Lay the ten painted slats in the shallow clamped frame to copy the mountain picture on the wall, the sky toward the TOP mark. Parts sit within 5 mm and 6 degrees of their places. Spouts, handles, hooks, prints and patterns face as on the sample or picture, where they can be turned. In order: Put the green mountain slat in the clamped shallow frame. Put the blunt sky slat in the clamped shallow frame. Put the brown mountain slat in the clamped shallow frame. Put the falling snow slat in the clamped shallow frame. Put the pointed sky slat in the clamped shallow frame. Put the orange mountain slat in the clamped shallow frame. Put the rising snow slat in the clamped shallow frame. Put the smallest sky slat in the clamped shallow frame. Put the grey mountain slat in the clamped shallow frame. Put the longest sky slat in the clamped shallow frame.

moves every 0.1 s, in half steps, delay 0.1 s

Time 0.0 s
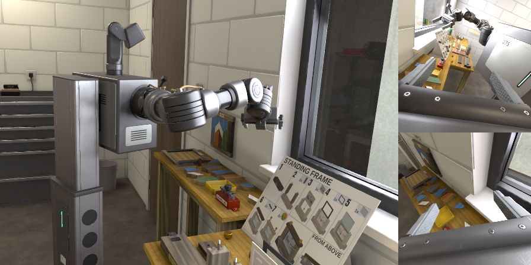C512 R560563581526550583596493474110e489537486 L466558685533507406406489467110e396596754

hold
R500496500 L500496500
R500488500e500488500 L500488500e500488500
R500474500e500474500 L500474500e500474500
R500462500e500460500 L498462500e500460500
R498450500e500454500 L498452500e502454500
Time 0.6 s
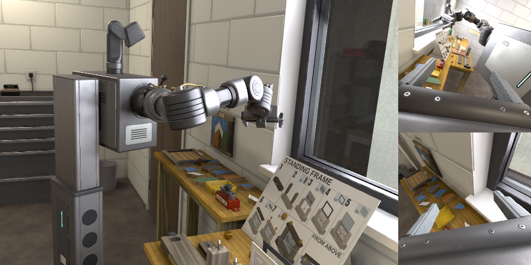C512 R561561581525550583596494474110e489535486 L466555685533507406406489467110e396594755

R500442500e500450500 L498442500e504448502
R500446500e500452500 L500446500e502450502
R500452500e500454500 L500452500e500452502
R500456500e500456500 L500456500e500454500
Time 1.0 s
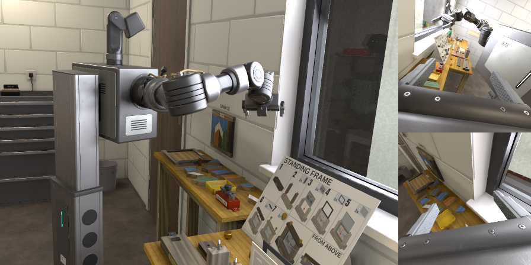C512 R561550581526550583596493474110e489524486 L466544685533507406406489467110e396582755

R500454500e500454500 L500454500e500454500
R500452500e500454500 L500452500e502454500
R498454500e500454500 L500454500e500456500
R498456500e500456500 L500456500e500456500
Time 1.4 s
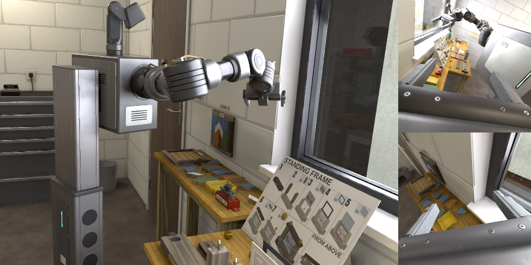C512 R561542581526550583596493474110e489517486 L466536685533507406406489467110e397575755

R500456500e500456500 L500456500e498456500
R500456500e500456500 L500456500e500456500
R500458500e500456500 L500458500e500456500
R498458500e500456500 L500458500e500458498
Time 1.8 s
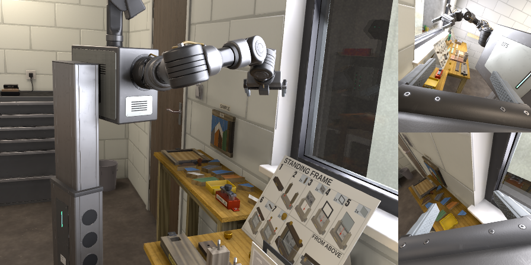C512 R561533581526550583596493474110e489509486 L466527685533507406406489467110e397567755

R500456500e500454500 L498456500e498456498
R500454500e500452500 L498454500e498454500
R500460500e500456500 L498460500e496458500
R500470500e500462500 L500470500e496464498
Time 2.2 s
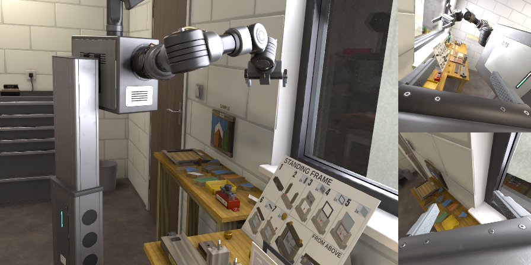C512 R561525581525550583596494474110e489500486 L466519685533507406406489467110e396558755

R500484500
hold
R500500500
hold
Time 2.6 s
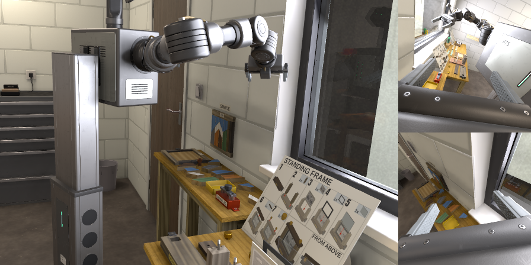C512 R560521580525550583596493474110e489495486 L466515685533507406406489467110e396554754

hold
hold
B500500499
B498500493
B495500484
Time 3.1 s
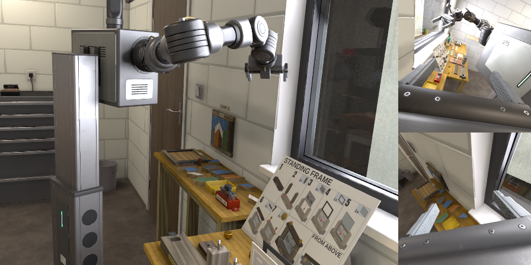C512 R560521580526550583596493474110e489495486 L466515685533507406406489467110e396554754

B493500473
B491500463
R498500494 B488501454
R498500496 L500498496 B485501446
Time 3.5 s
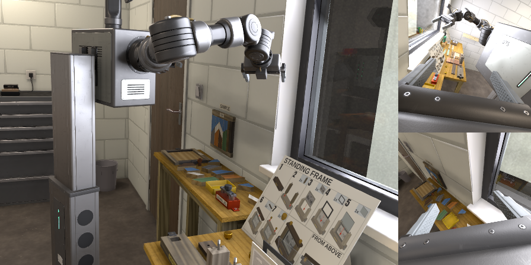C512 R555521566532550580594493466110e472495476 L469515678524507403404489475110e407554753

R498498496 L500498498 B483501439
R496498496 B482501434
B480501427
B479502422
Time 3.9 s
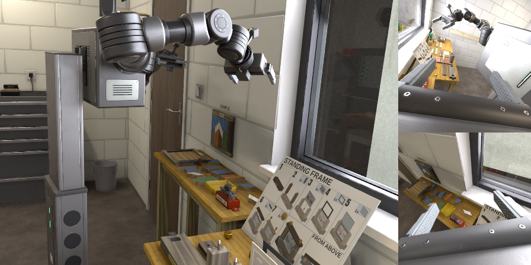C512 R540521540545550574587494452110e448495465 L474515664509507401401489490110e422554748

L498500498 B478502419
R498498500 B477502416
B477502417
B478502417
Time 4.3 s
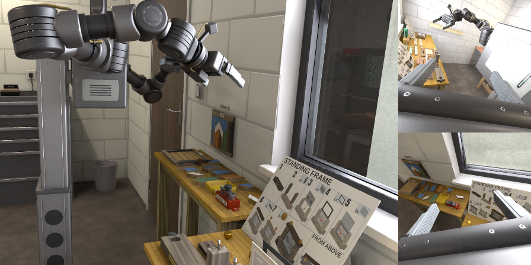C512 R512521505561550562574494433110e405495455 L476515642485507401402489514110e446554736

B478502418
B478502420
B479502425
B481502429
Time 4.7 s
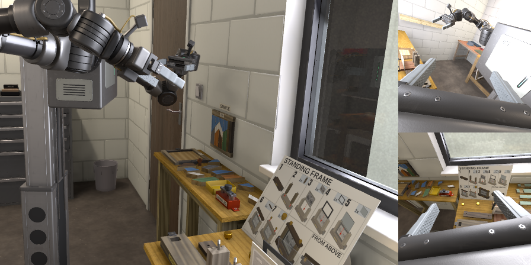C512 R475521479574550546555494417110e359495455 L473515620462507408408489537110e467554718

B483502434
B484501442
B486501449
L502500504 B488501457
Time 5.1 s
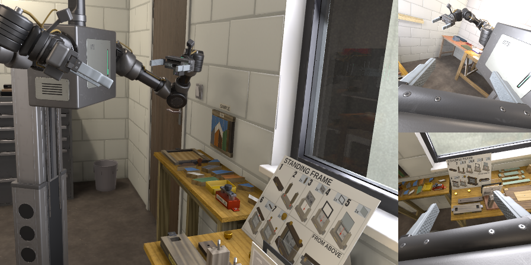C512 R441521464581549530538494408110e323495464 L467515603445507417417489554110e480554701

R502500502 B491501465
R504500502 B493501475
B496501485
R506500502 L504500502
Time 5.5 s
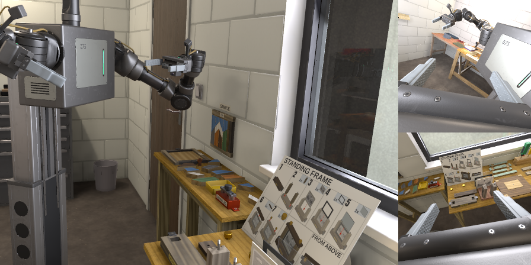C512 R422521459584549522528493404110e305495471 L462515595437507423423489563110e485554690

R506500502
hold
hold
hold
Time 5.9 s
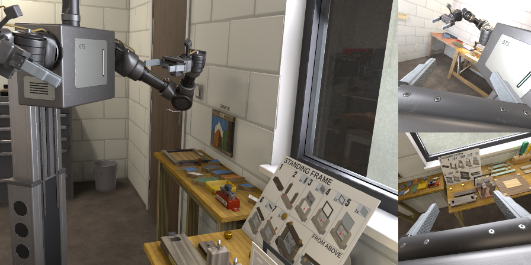C512 R421521459584550521527493404110e303495471 L462515594436507424423489563110e485554689

L514510501504492498460
L536524502508484494460
L560542503512474491460
L574550504515468489463
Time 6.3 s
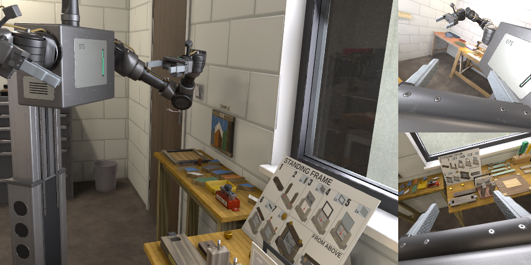C512 R421521459584550521527494404110e303495472 L465517594439510421420489560092e485553692

L580556506517464489500
L580554506517464489500
L576556504519464489500
L576556504522464491500
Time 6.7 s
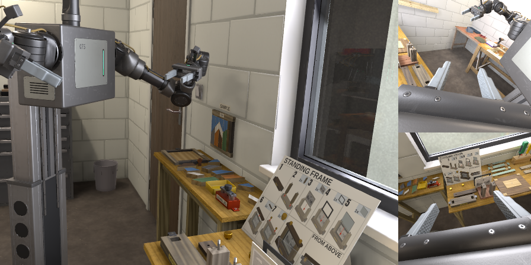C512 R421521459584550521527493404110e303495472 L480527595459522411409490539055e483550699

L574556506522464493500
L574556506520462495500
L570556506520462495500
L569556508522462497500
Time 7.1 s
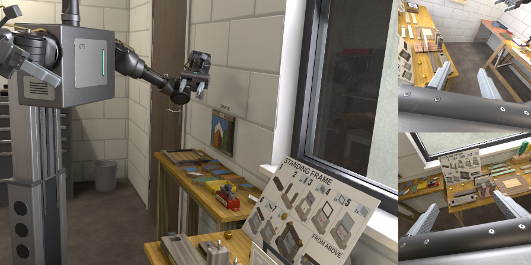C512 R421521459584550521527493404110e303495472 L494538596483536408402491515055e482549703

L565554509522464499500e503486510
L563554509522464499500e505482510
L559556511522464501500
L555556513522462501500
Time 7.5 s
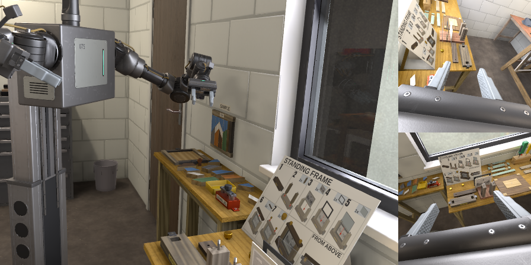C512 R421521459584550521527493404110e303495472 L509550597508551414401492486055e483546704

L551556513520462503500
L547556514520464505500e514484491
L545554514520464507500e517478489
L541554516520462507500e519472487
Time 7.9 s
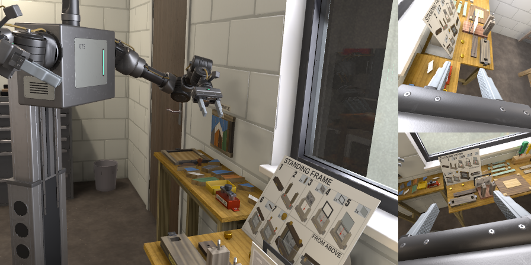C512 R421521459584550521527493404110e303495472 L517560599524561424407493465055e484546703

L535556516520462509500e521476481
L531556518519462511500e523472481
L527556521519464511500e525466479
L523554523517464511500e525460477
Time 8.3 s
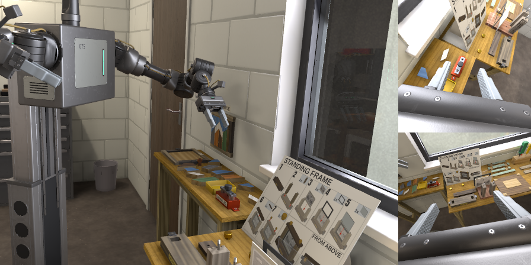C512 R421521459584550521527493404110e303495472 L525571602537572441419494442055e488541700

L519554523517464513500e527456473
L515556523515462515500e526458469
L511554523515462515500e526458465
L507556526515462517500e526458461
